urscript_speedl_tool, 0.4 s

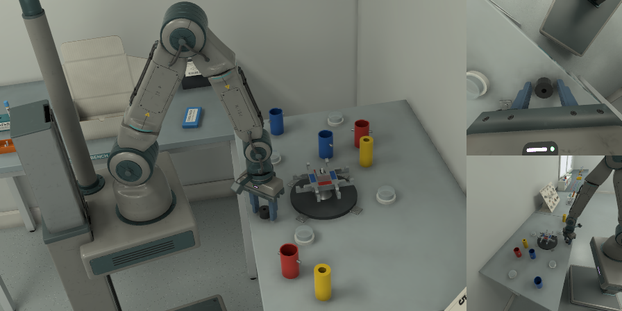R -38 1108 1225, 0 100 0, -78 0 62, 48. Base. Camera 1976, -7 60 80, 99 11 0

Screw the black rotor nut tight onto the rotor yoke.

speedl(in_tool([0.000, 0.000, 0.000, 0.00, 0.00, 0.00]), a=5)
rq_move(255)
set_base([0.000, 0.000, 0.000])
